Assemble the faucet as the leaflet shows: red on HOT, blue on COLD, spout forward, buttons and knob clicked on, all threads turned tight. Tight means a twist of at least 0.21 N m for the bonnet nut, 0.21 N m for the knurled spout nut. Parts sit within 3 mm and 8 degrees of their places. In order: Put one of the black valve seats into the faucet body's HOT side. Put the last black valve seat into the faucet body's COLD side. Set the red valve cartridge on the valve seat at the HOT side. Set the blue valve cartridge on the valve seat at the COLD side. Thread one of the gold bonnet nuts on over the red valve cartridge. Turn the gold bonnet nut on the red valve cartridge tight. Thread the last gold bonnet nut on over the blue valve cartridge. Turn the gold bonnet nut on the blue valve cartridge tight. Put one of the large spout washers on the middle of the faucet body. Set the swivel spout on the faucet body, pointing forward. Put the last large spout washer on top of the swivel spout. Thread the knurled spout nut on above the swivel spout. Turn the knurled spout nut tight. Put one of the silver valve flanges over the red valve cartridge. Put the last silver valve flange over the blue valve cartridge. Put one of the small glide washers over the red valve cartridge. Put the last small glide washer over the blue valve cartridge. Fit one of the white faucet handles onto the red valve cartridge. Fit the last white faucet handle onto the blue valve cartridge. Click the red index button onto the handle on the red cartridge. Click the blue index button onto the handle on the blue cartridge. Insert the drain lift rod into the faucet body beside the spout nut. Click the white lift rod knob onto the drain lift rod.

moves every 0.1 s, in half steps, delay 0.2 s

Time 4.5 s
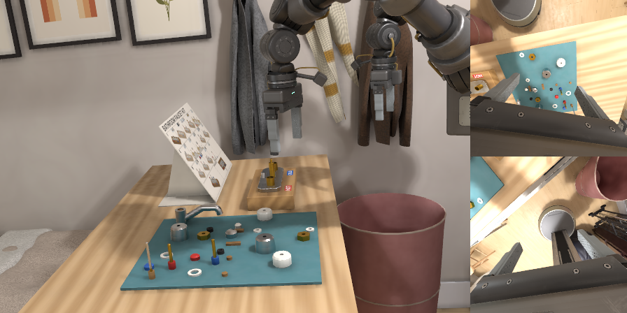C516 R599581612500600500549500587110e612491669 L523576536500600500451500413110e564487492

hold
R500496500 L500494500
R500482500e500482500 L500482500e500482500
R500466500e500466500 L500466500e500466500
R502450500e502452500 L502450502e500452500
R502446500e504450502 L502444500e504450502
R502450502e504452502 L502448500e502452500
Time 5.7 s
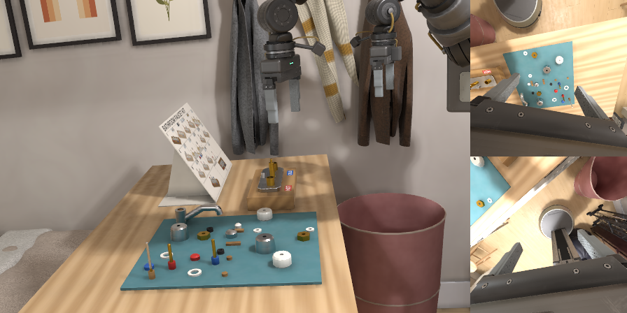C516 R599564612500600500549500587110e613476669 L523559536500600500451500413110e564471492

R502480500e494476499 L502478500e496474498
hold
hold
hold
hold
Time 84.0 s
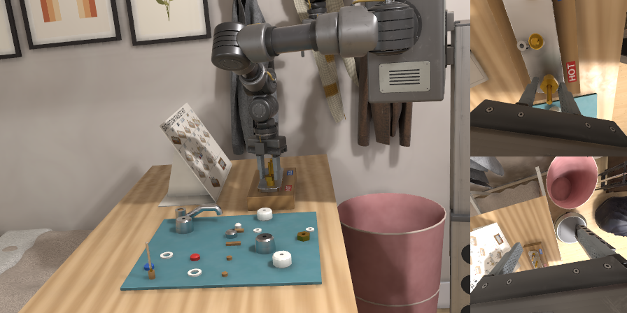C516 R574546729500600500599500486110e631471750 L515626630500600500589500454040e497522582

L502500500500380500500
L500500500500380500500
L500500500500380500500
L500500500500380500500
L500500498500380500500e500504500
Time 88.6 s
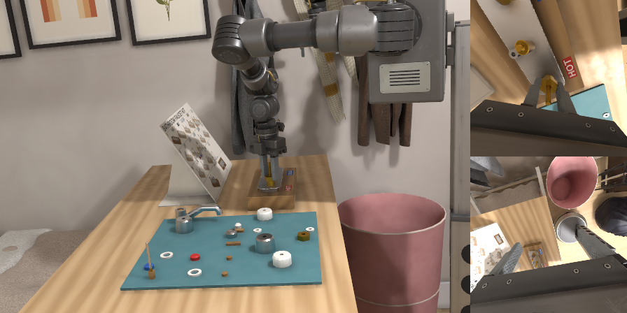C516 R574546729500600500599500486110e631471750 L516626630500600500567500426030e498518585

L498500498500496500500
hold
hold
hold
hold
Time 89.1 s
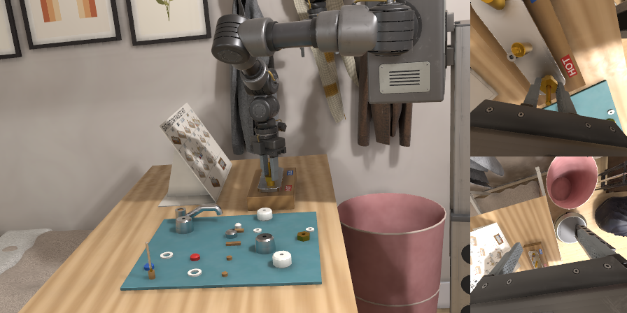C516 R574546729500600500599500486110e631471750 L516626630500600500563500423030e499517585

L498500500500508500500
L498500500500520500500
L498500500500520500500
hold
hold
hold
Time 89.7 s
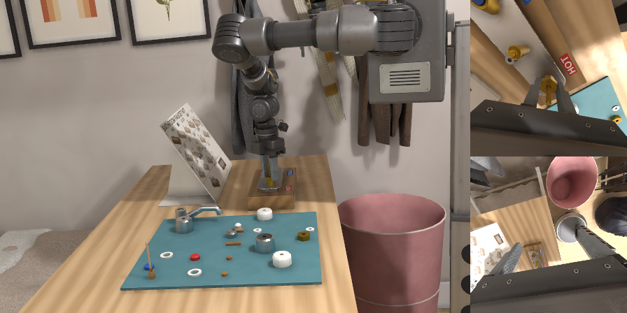C516 R574546729500600500599500486110e631471750 L516626630500600500557500418030e499517586

hold
L498500498500502500510
L498500498500502500509
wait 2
L500500500500500500500
hold
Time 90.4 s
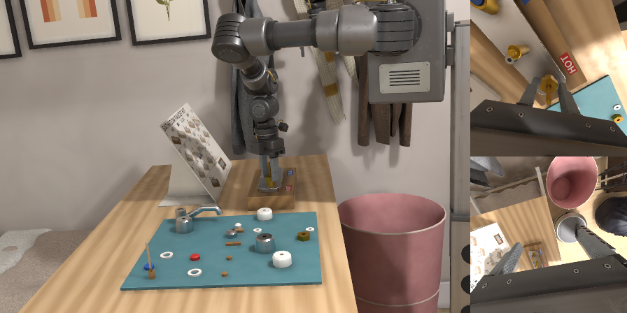C516 R574546729500600500599500486110e631471750 L515626629500600500556500417039e499517585

hold
hold
L502476500
L498452494500498500500
L485442475500484500500
L474452453500466500500
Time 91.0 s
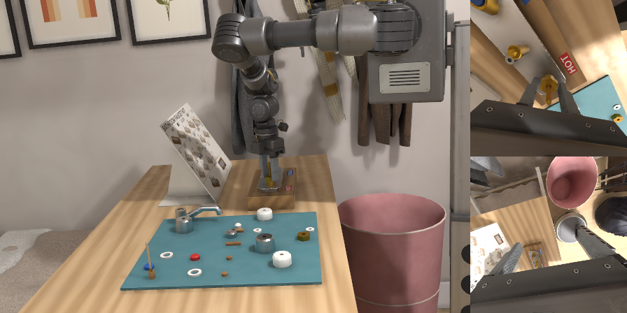C516 R573546729500600500599500486110e631471750 L516623630500600500556500417039e498513585

L462476430500440500500
L454498416500420500500
L461514412500410500500
L472518414500406500500e481518411
L492520419500406500500e488520425
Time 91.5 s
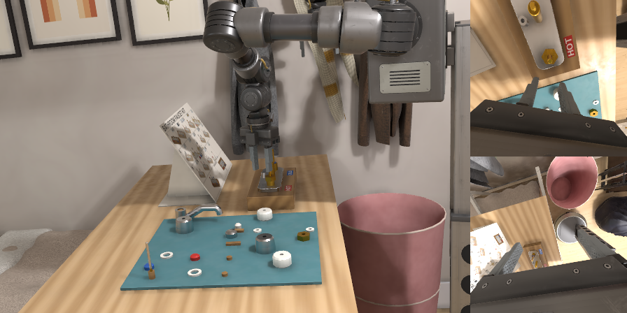C516 R574546729500600500599500486110e631471750 L509616617500600500582500443039e494510570

L504518424500408500500
L514518427500408500500
L522520427500406500500
L528518429500406500500
L531518434500406500500e503522446
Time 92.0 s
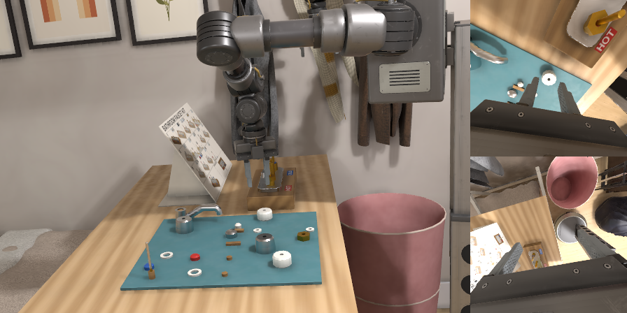C516 R574546729500600500599500486110e631471750 L507620597500600500598500520039e490516550

L537518434500406500500e503520446
L541518434500408500500e505522446
L546520430498406498500
L546520428500408498500e518544431
L548524420500408500500e522550421
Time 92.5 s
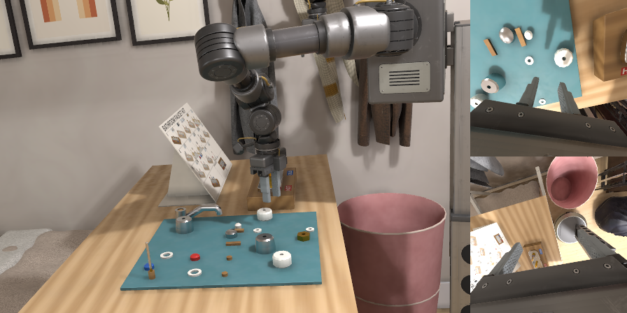C516 R573546729500600500599500486110e631471750 L515625580500600500552500585039e491522535

L550530417500412500500
L546534422500434500500
L539534436500460500500e536550426
L528532457498482500500e529546447
L515528475
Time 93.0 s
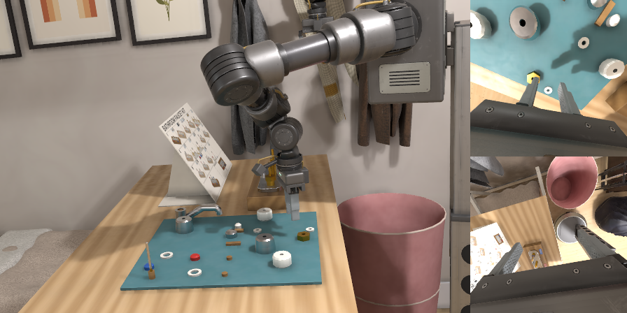C516 R573546728500600500599500486110e631471750 L527632561500600500481499598039e497533516

L505516490
L502506498
hold
L502500500
hold
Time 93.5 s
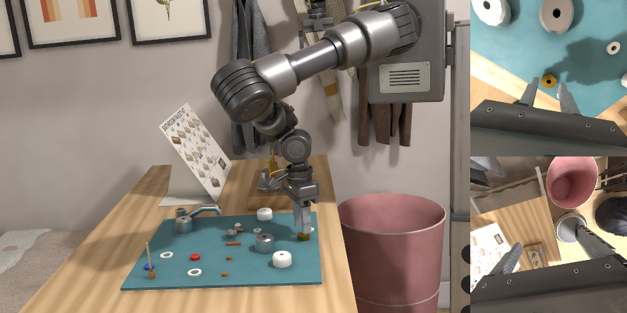C516 R573546729500600500599500486110e631471750 L531637554500600500473500596039e501539508

hold
hold
L500510500
L500518500
L500522500
L498520502
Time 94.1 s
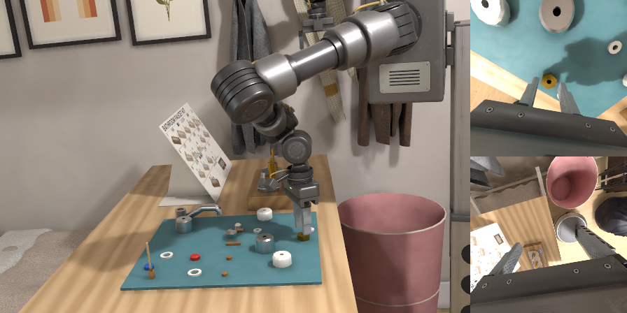C516 R574546729500600500599500486110e631471750 L531638554500600499473501596039e501540508

L500516500
L500512500
hold
hold
hold
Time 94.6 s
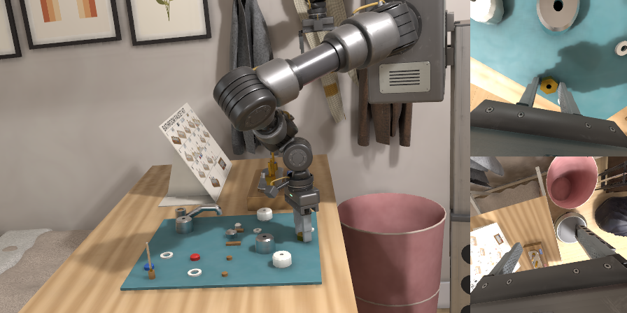C516 R573546729500600500599500486110e631471750 L531643554500600500473500596039e502543508

L500500500502500500483
hold
L500500500500500500500
hold
hold
hold
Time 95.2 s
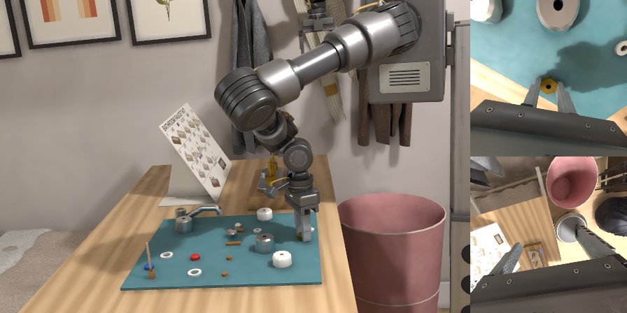C516 R574546729500600500599500486110e631471750 L531643554500600500473500596030e502543507

hold
hold
L502478502
L501458512500498500500
L502446546500490500500
L504446582500478500500
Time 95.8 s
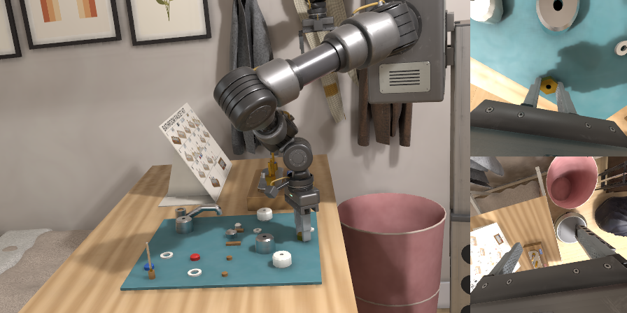C516 R573546728500600500599500486110e631471750 L531640555500600500473500596030e501541508

L504452612498462500500e448468655
L503458628498448500500e459464674
L505462634498436500500e475464671
L507464635500428498500e492466650
L505464634502422500500e505466636
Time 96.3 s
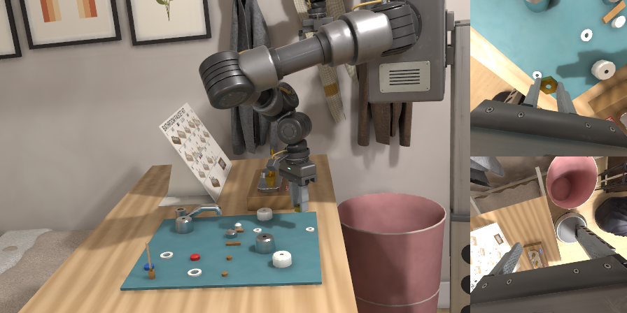C516 R573546729501600500599499486110e631471750 L531628579500600500446500584030e491533544

L505466632502420500500e514466625
L505466632500418500500e522448625
L503464634500416500500e530444620
L497464636502418500500e533458602
L493464636502420500500
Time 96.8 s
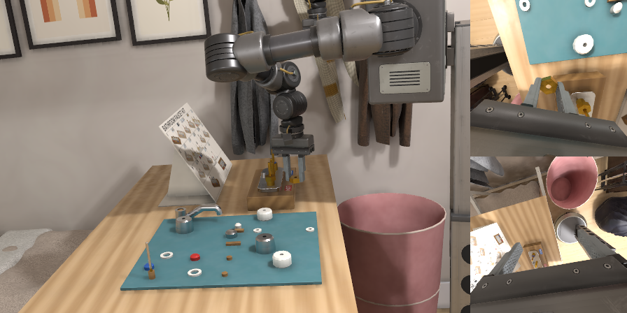C516 R573546728500600500599500486110e631471750 L533619612500600499405500532030e495522577

L481464633502426500500
L473466629502430500500e544470580
L466468622502440500500e546464577
L460472616502450500500e552474575
L463482598500468500500
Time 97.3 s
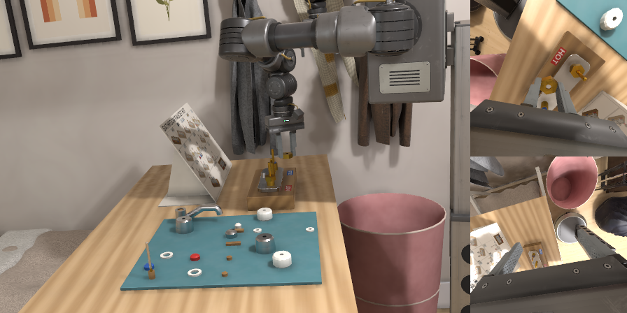C516 R574546729500600500599500486110e631471750 L530612642500600500404500473030e503517594

L468494578
L477506553502496502500
L484516529
L491514510
hold
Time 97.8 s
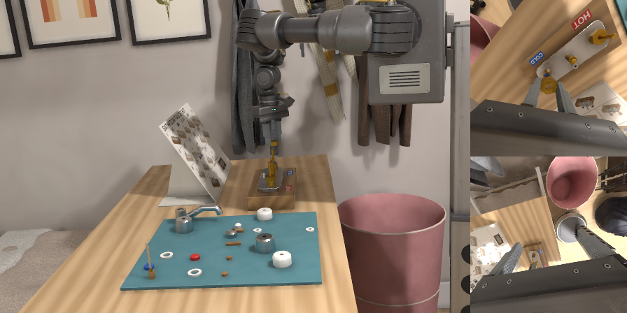C516 R574546729500600500599500486110e631472749 L521609666500600500414500449030e515516610

hold
hold
L502500500
hold
hold
hold
